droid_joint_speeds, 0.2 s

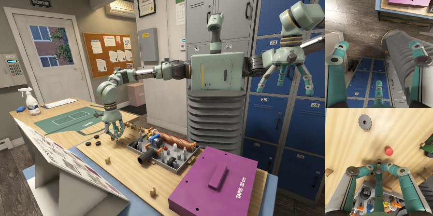R joints 74 82 -80 102 -125 102 13, 392 -510 59, 0 0 -100, -91 42 0, 10, tips 0 -13 146, 11 6 146, -12 7 146. L joints 127 52 -97 127 -97 115 -41, 344 223 288, 0 0 -100, 21 -98 0, 142, tips 0 82 147, 71 -41 147, -71 -41 147. Torso joints 369. Base. Camera 1006 -72 445, -91 -25 -34, -24 97 -7

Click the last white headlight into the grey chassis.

[0.28, -0.17, 0.15, 0.36, -0.19, 0.60, 0.22, 1.00, 0.000, 0.000, 0.000, 0.000, 0.000, 0.000, 0.000, 0.000, 0.000, 0.00, 0.00, 0.00, 0.00, 0.00, 0.00, -0.01, 0.00, 0.000, 0.000, 0.000, 0.000, 0.000, 0.000, 0.000, 0.000, 0.000, 0.000, 0.000, 0.000, 0.00]
